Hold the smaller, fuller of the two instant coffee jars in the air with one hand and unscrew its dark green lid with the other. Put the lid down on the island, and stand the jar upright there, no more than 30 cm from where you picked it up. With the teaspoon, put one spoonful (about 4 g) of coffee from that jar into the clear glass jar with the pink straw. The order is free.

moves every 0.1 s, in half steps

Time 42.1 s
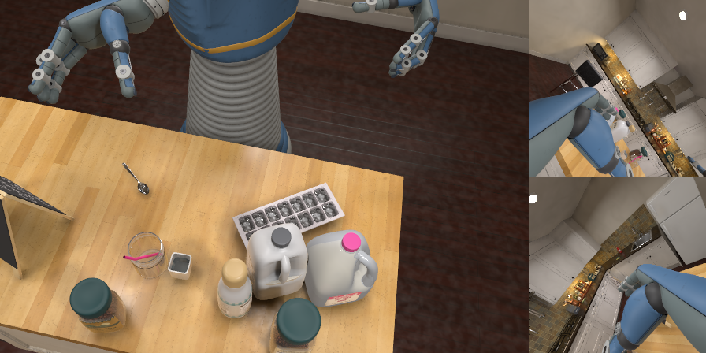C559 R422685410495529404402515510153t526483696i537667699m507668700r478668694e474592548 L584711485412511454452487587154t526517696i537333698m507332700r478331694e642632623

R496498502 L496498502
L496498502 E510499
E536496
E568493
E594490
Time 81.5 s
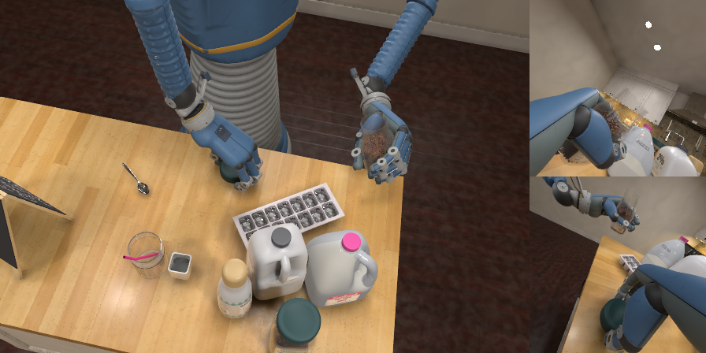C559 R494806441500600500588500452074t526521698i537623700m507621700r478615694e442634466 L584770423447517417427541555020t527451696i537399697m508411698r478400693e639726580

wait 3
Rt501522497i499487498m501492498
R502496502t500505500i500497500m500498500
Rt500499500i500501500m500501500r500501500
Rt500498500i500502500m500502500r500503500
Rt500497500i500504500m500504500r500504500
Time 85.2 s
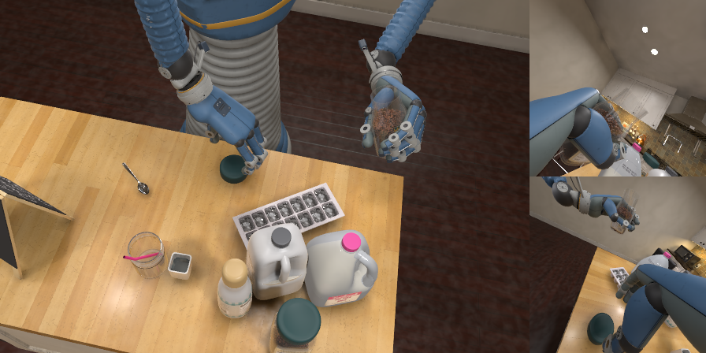C559 R494779441500600501588500452102t526511698i537639700m507639699r478640694e443607466 L584743423447516417427541555020t527451696i537399697m508411698r478400693e639698580

hold
Rt500499500i500501500m500498500
Rt500493501i498508501m500482497r500489498
Rt500483501i494513501m501449470r500456483
Rt501480500i492522499m502439442r502429447
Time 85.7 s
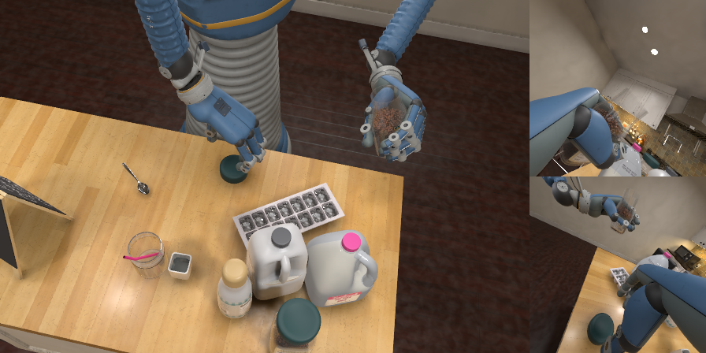C559 R494779441500600501588500452101t526498699i533651701m508599680r478607683e443607466 L584743423447517417427541555020t527451696i537399697m508411698r478400693e639698580

Rt500480497i492519496m503456435r503442423
Rt500488497i496512497r503474435
Rm501495484r501499472
Rm501499491r501500491
Rr500500497
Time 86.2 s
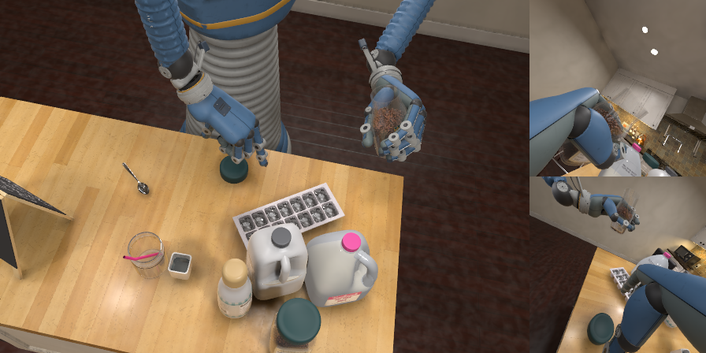C559 R494779441500600500588500452110t526482696i527667697m511570623r482565609e443607466 L584743423447516417427541555020t527451696i537399697m508411698r478400693e639698580

hold
hold
Rr500500499
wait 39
R493498505500504500500t500506502i499493502
R485500504500510498500t500517502i499483502
R473502504501518496500t500517502i500482502
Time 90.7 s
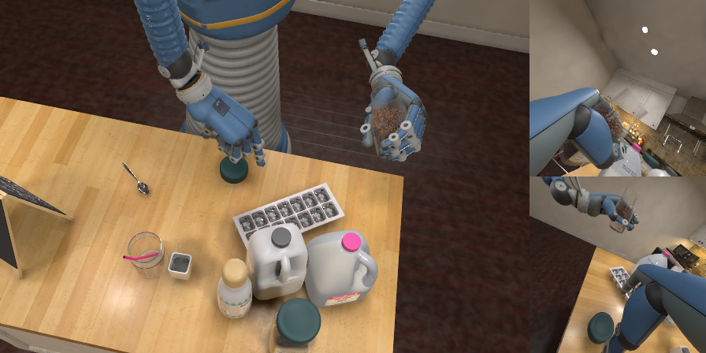C559 R493779441500600501586500450098t526489698i526658700m511570620r481565606e443607466 L584743423447516417427541555020t527451696i537399697m508411698r478400693e639698580

R463506504499524494500i500488500
R455508505499532494500t500508499i500489500
R449510504499536492500t500509500i500489500
R447512504501536492500t500510500i500489500
R443512503501536492500t500511500i500489500
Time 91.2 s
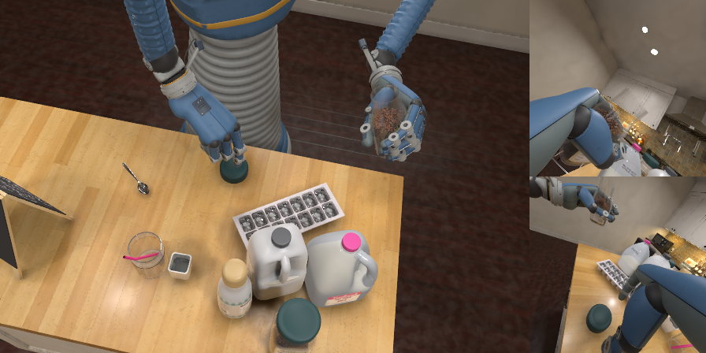C559 R483781441507600500572495430069t526508698i526637700m511570620r481565606e440610464 L584743423447516417427541555020t527451696i537399697m508411698r478400693e639698580

R443512501501536494500t500509500i500489500
R443512503501538494500t500509499i500489496
R445512503501538494500t500509500i502488489
R445512503501536492500t500510498i503488480
R445510503501536492500t501510493i503489484
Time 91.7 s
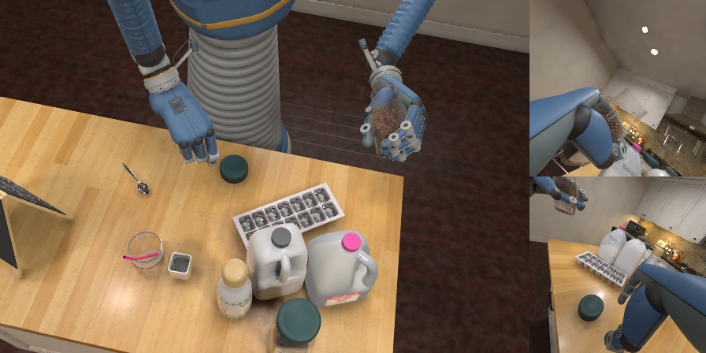C559 R471784441513599498548492412043t526523698i529615688m511570620r481565606e433616460 L584743423447517417427541555020t527451696i537399697m508411698r478400693e639698580

R445510503501536492500t502510486i502490491
R444510505501536494500t502507487i502490498
R445512503501536494500i501494499
R444512505501538494500t501509491i501495500
R447512504501538492500t500511493i500497500
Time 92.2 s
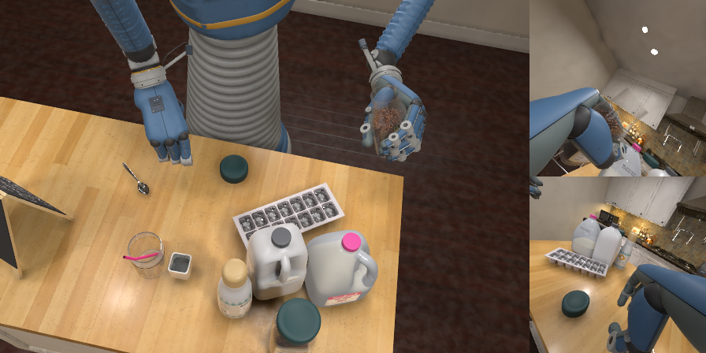C559 R459787441519598494520490402024t529537681i532603679m511570620r481565606e424623457 L584743423447517417427541555020t527451696i537399697m508411698r478400693e639698580

R447512504499538492500t500510495
R445512503499536492500t500507499
R444512505501536492500t501503500
R447510504501536492500t501504499i501497499m500500498r500500499
R446510506501536494500t500501500i500499500m499500500r500499500
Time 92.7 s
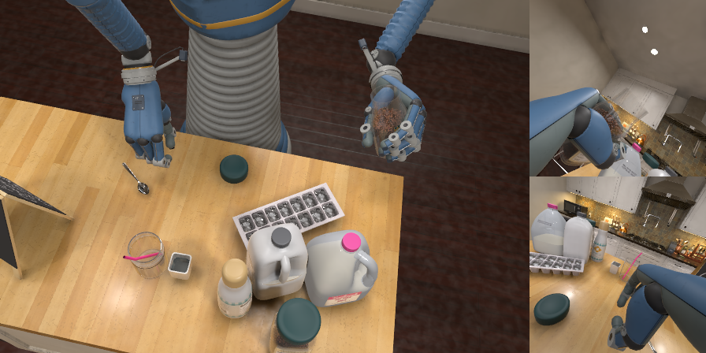C559 R446791441523597488490491401011t530548676i532600678m511570620r481565606e413630455 L584743423447517417427541555020t527451696i537399697m508411698r478400693e639698580

R447510504501538494500t500501499i500497499m500500499r500500499
R446510506501538492500t500501500i500501500m500500501r500500501
R447512504501538492500t500501500i500501500
R444512505499536492500
R447510504499536492500
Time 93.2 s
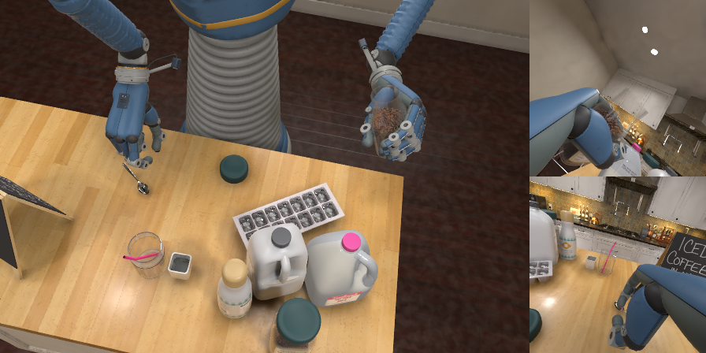C559 R434794441525595482460493409009t530550676i532600678m511570620r481565607e402637456 L584743423447517417427541555020t527451696i537399697m508411698r478400693e639698580

R446510506501536492500e454522507
R447510504501536492500
R447510504501538494500
R447510504499536494500
R451510504499534494500
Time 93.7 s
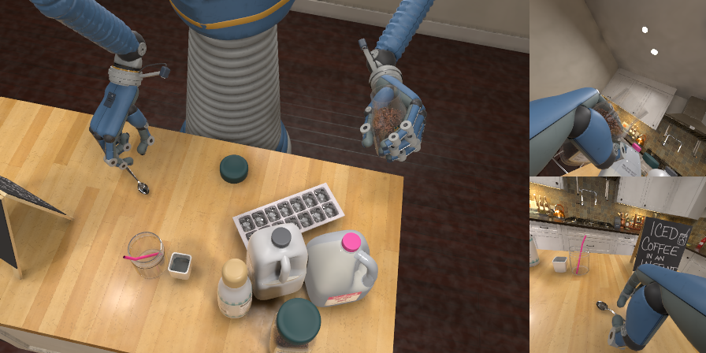C559 R422797441525594475435497424009t529550676i532600678m511570620r481565607e391642458 L584743423447517417427541555020t527451696i537399697m508411698r478400693e639698580

R455508505501532494500
R467504503501524494500
R477502503501516496500
R487500504500508500500
hold
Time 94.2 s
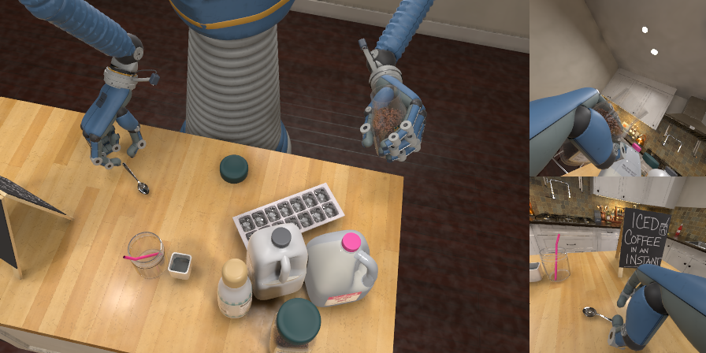C559 R415799441524593471423500437009t529550676i532600678m511570620r481565607e385644460 L584743423447516417427541555020t527451696i537399697m508411698r478400693e639698580

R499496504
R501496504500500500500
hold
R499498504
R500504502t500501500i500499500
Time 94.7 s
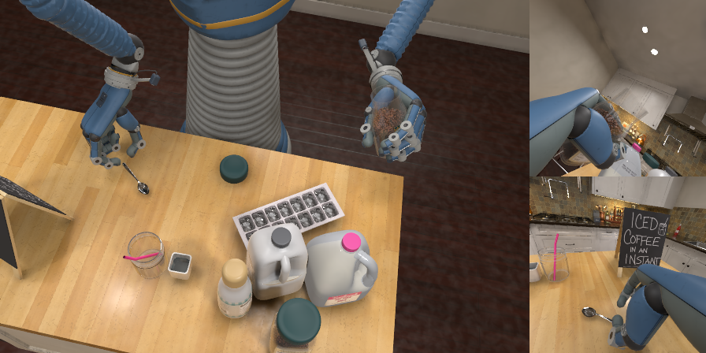C559 R415799441524593471422500437009t529550676i532600678m511570620r481565607e385644460 L584743423447516417427541555020t527451696i537399697m508411698r478400693e639698580

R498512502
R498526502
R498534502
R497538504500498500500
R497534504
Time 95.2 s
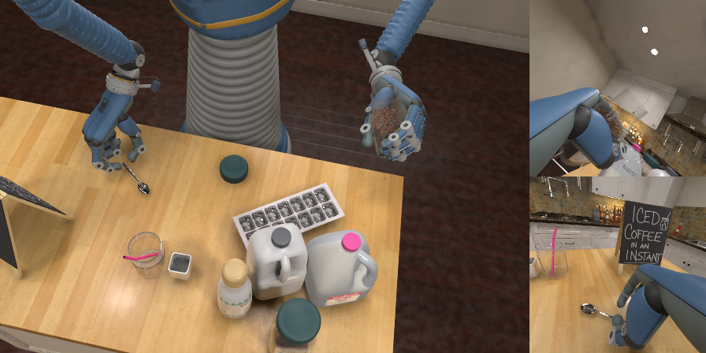C559 R414805441524593471422500437008t530551676i532599678m511570620r481565607e386651458 L584743423447517417427541555020t527451696i537399697m508411698r478400693e639698580

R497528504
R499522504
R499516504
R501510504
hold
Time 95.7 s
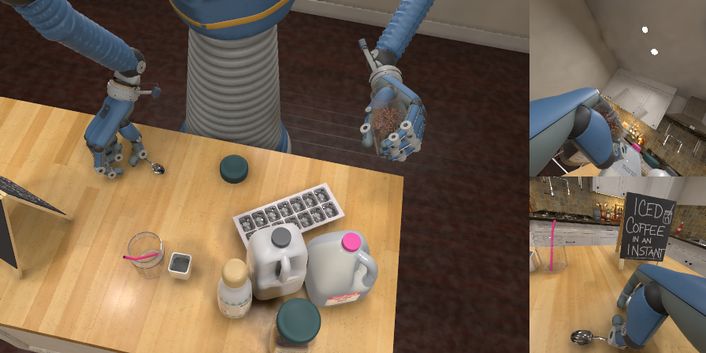C559 R414811441524593471423500436008t530551676i532599678m511570620r481565607e387657457 L584743423447517417427541555020t527451696i537399697m508411698r478400693e639698580

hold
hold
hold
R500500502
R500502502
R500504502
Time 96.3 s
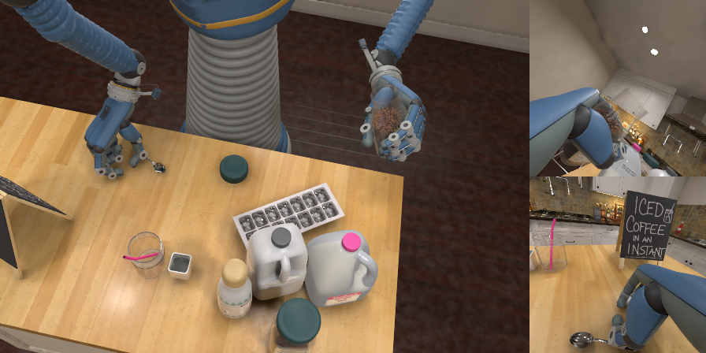C559 R414812441524593471423500436008t530551676i532599678m511570620r481565607e387657457 L584743423447517417427541555020t527451696i537399697m508411698r478400693e639698580

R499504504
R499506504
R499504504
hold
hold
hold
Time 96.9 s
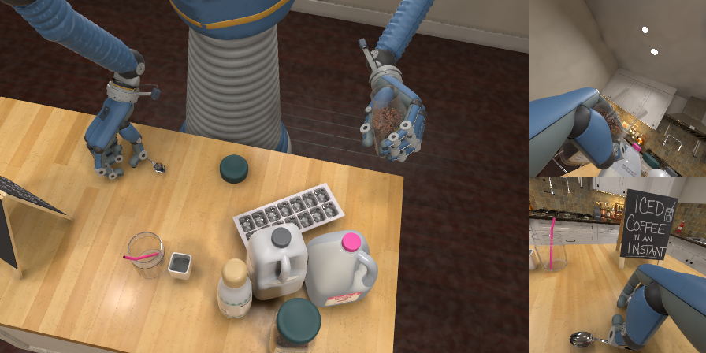C559 R414812441525593472423501436007t530551676i532599678m511570620r481565607e387657457 L584743423447516417427541555020t527451696i537399697m508411698r478400693e639698580

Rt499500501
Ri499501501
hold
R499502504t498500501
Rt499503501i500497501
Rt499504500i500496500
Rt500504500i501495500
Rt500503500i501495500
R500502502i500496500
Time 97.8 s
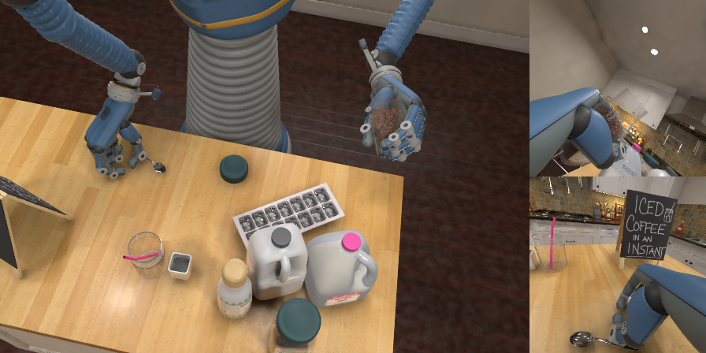C559 R414813441524593471423500436001t530555676i533594678m511570620r481565607e387658457 L584743423447517417427541555020t527451696i537399697m508411698r478400693e639698580

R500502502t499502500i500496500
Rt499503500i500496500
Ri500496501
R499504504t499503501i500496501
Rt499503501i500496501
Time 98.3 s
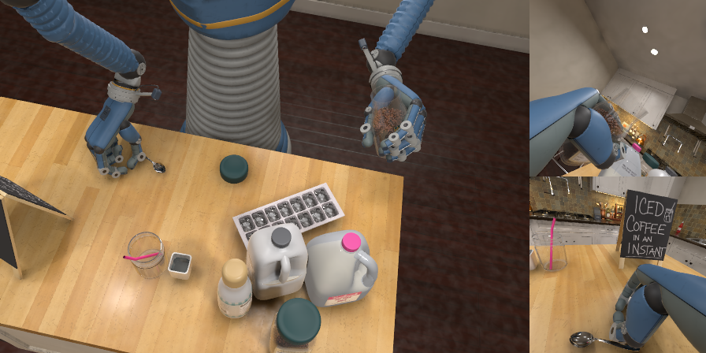C559 R414813441524593471423500436000t530559675i533587678m511570620r481565607e387658457 L584743423447516417427541555020t527451696i537399697m508411698r478400693e639698580

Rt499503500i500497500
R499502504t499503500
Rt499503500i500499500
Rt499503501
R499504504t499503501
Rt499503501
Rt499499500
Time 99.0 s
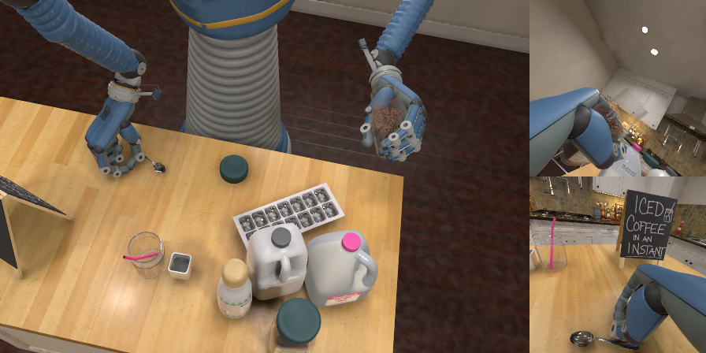C559 R414813441524593471423500436000t531563676i533586679m511570620r481565607e387658457 L584743423447516417427541555020t527451696i537399697m508411698r478400693e639698580

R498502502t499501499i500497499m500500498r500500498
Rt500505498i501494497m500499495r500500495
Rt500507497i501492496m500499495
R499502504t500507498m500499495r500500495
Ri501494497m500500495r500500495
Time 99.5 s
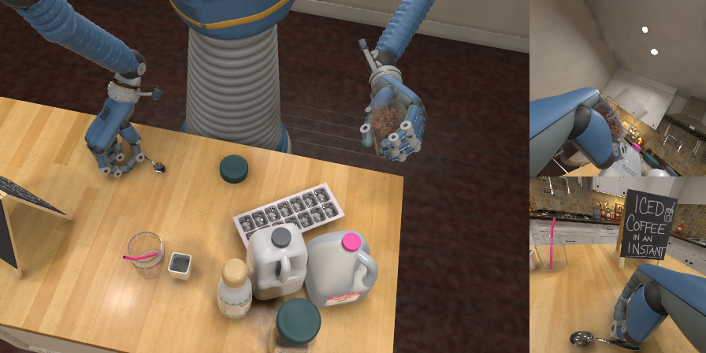C559 R414813441524593471423500436000t531563674i534583678m511569614r481565601e387658457 L584743423447517417427541555020t527451696i537399697m508411698r478400693e639698580

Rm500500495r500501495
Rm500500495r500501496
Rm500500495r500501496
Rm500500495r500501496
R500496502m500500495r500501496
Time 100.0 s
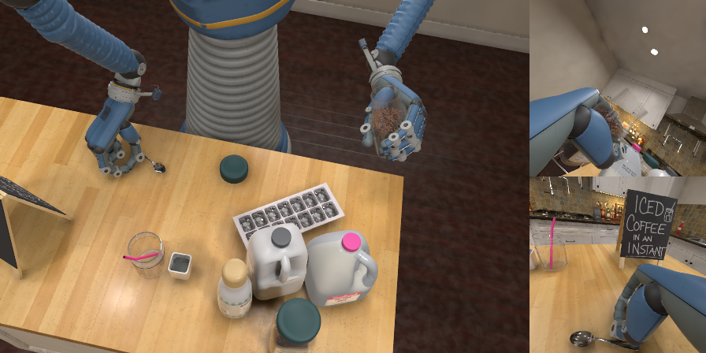C559 R414813441524593471423500436000t531563675i534583678m511569606r481566594e387658457 L584743423447516417427541555020t527451696i537399697m508411698r478400693e639698580

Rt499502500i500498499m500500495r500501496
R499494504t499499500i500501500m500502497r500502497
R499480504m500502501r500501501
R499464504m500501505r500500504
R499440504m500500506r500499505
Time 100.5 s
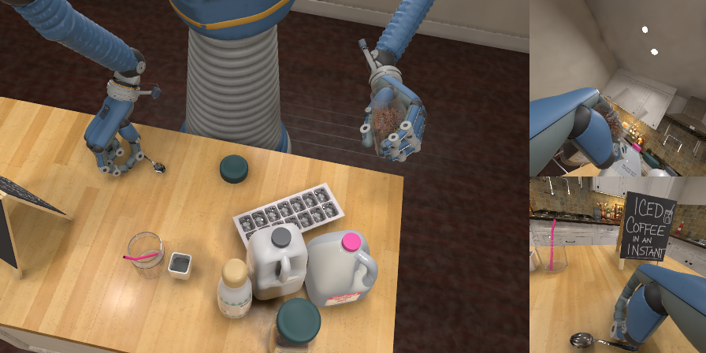C559 R414810441524593471423500436000t530562675i534585678m511571604r481568592e386655457 L584743423447516417427541555020t527451696i537399697m508411698r478400693e639698580

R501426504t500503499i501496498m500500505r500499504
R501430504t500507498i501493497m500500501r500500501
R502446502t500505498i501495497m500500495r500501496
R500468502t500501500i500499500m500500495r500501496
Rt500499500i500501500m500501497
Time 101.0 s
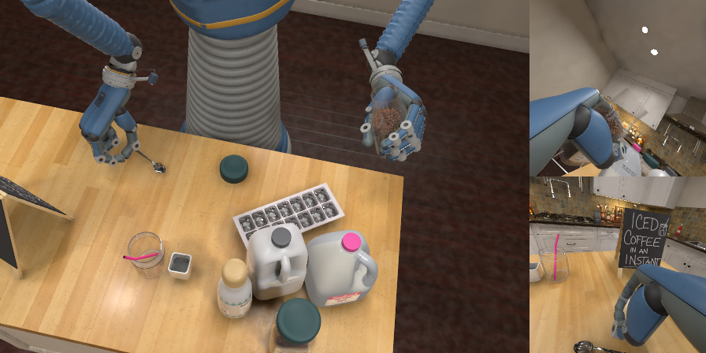C559 R414798441524593472423501436000t530563675i534584678m511571604r481568592e385642460 L584743423447516417427541555020t527451696i537399697m508411698r478400693e639698580

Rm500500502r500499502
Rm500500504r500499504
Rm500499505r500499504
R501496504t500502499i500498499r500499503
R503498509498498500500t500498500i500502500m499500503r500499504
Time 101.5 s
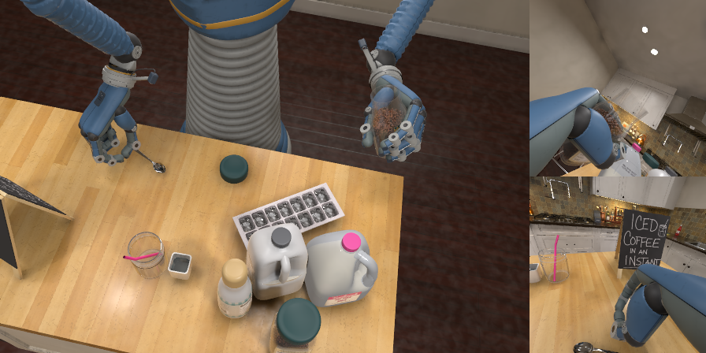C559 R414797441524593471423500436000t529562675i534585678m511570608r481567596e385642460 L584743423447517417427541555020t527451696i537399697m508411698r478400693e639698580

R506502515498496500500t500492501i499510500m500498506r500498507
R510508528500492500500t500488503i498515501m500497507r500499509
R514514539500488500500t500490501m500498506r500499507
R517518547500484500500t500495500m500500504
R518520551498484498500m500501503
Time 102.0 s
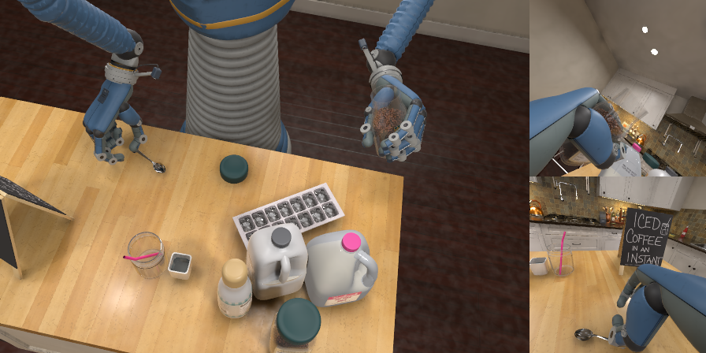C559 R416800447525593473427500431007t529550676i532600679m511568617r482564607e385648459 L584743423447517417427541555020t527451696i537399697m508411698r478400693e639698580

R518518551498484498500m500502502
R517518547500486498500m499502502
R514512537500488498500
R510508526502490500500
R506502515
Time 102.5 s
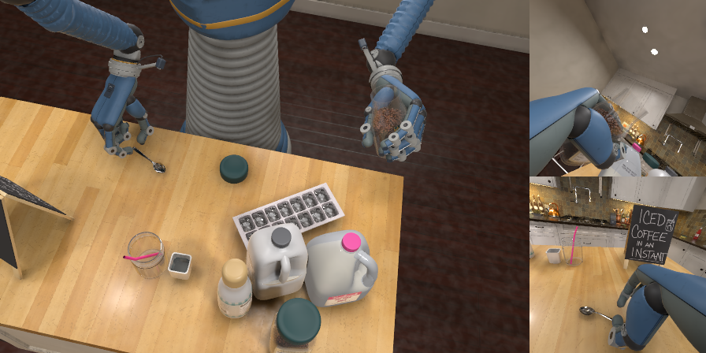C559 R420804456528592475435499424009t529550676i532601679m510570619r482564607e386657457 L584743423447517417427541555020t527451696i537399697m508411698r478400693e639698580

hold
hold
hold
R499502504
R499506504
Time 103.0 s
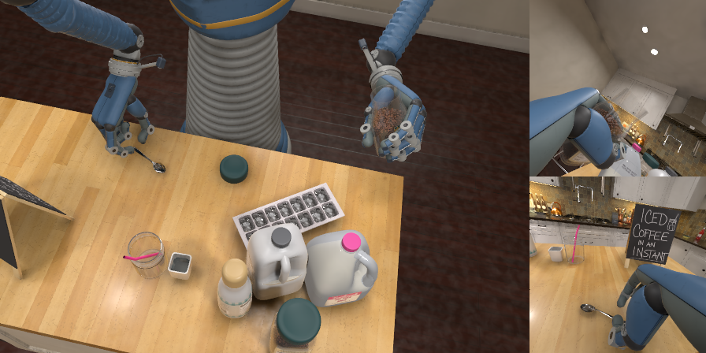C559 R420805456529593476436500423009t529550676i532601679m510570619r482564607e387657457 L584743423447516417427541555020t527451696i537399697m508411698r478400693e639698580

R499514504
R500520502500502498500
R500524502
R499524504
R501518504
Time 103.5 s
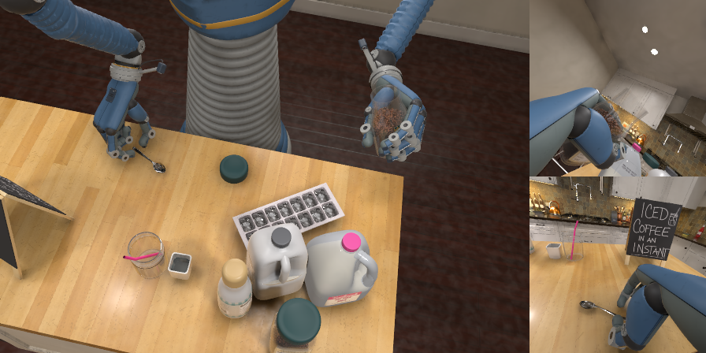C559 R420810456529592475435500424009t529550676i532601679m510570619r482564607e387662456 L584743423447517417427541555020t527451696i537399697m508411698r478400693e639698580

R501510504
R501504504
hold
hold
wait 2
R500498502
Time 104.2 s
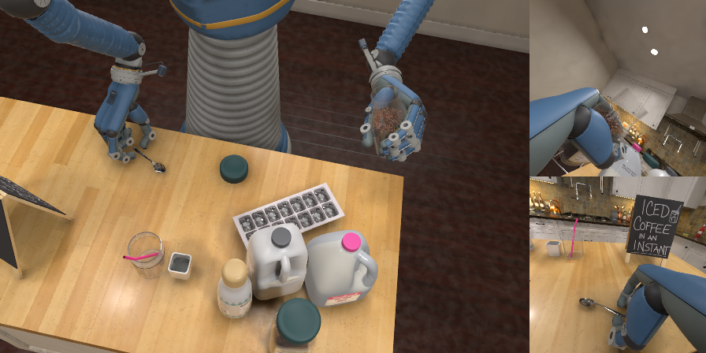C559 R420812456529592476435501424009t529550676i532601679m510570619r482564607e388664456 L584743423447516417427541555020t527451696i537399697m508411698r478400693e639698580

R500502502
R500504502
R501506504
R501506504
hold
R501504504
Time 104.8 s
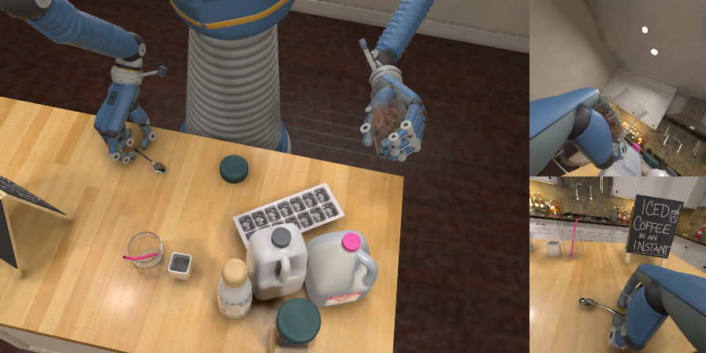C559 R420812456529592475435500424009t530550675i532600678m510570619r482564607e388665456 L584743423447516417427541555020t527451696i537399697m508411698r478400693e639698580

Rt500500501
R499502504
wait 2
Rt500504501i500496501
R501504504t500504500i500495500
hold
Rt499503500i500495500
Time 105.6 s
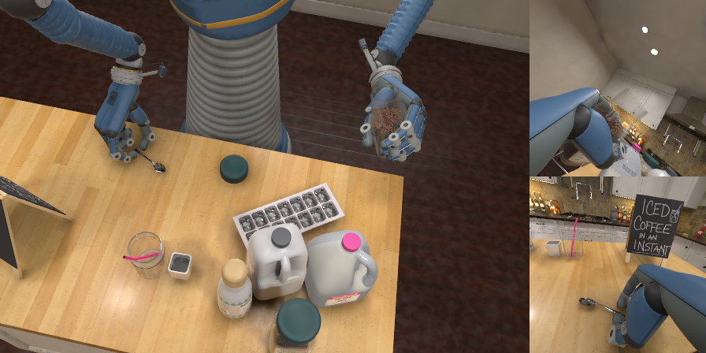C559 R420813456529592476435500424003t530554676i532596678m510570619r482564607e388665456 L584743423447516417427541555020t527451696i537399697m508411698r478400693e639698580

R500502502
Ri500496501
Rt499503501i500496501
Ri500496500
R499504504t500503500i501495500
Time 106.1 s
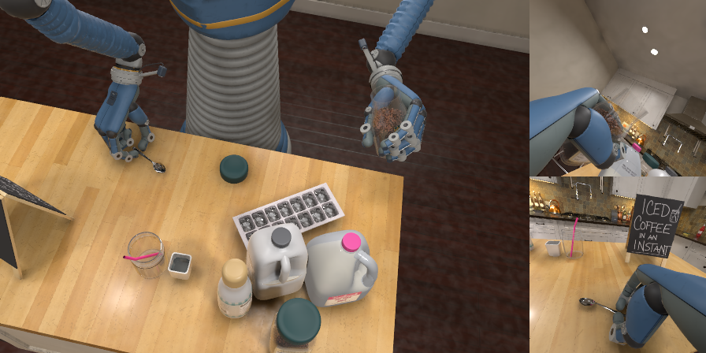C559 R420812456529592476435501424000t530557676i533591679m510570619r482564607e388664456 L584743423447516417427541555020t527451696i537399697m508411698r478400693e639698580

Rt500503500i501495500
Rt499503500i500495500
Rt499503501
Rt499503501
Rt499503501
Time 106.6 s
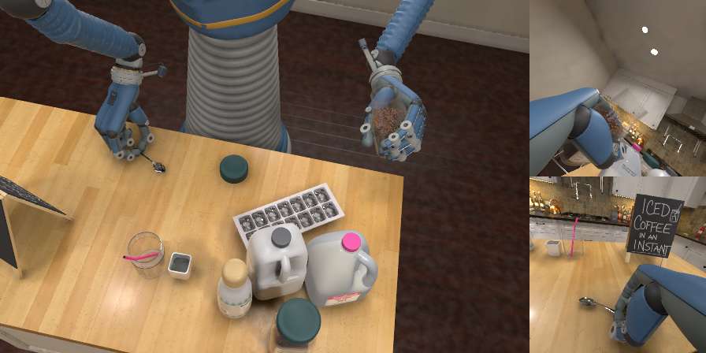C559 R421813456529592476435501424000t531561675i533585678m510570619r482564607e388665456 L584743423447516417427541555020t527451696i537399697m508411698r478400693e639698580

Rt499503500
Rt499500500i500499500
Rt499502499i500497498m500500498r500500497
Rm500500496r500500496
Rm501500495r500500495
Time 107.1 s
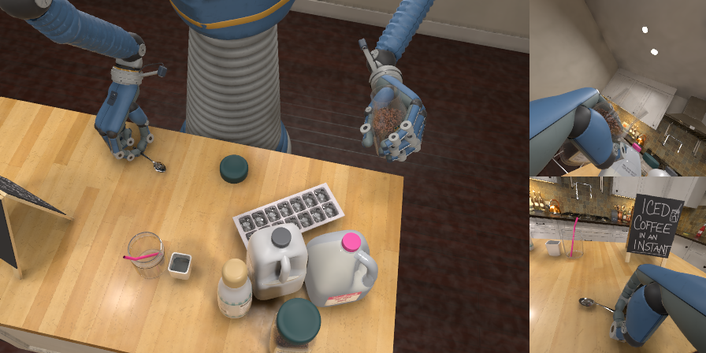C559 R421813456529592476435501424000t531561675i534585678m510570617r482564604e388665456 L584743423447517417427541555020t527451696i537399697m508411698r478400693e639698580

Ri500496499m500500495r500500495
Rt500503499m500500495r500501496
Rt500504499i501496498m500500495r500501496
hold
Rt500505498i501495497m500501496r500501496
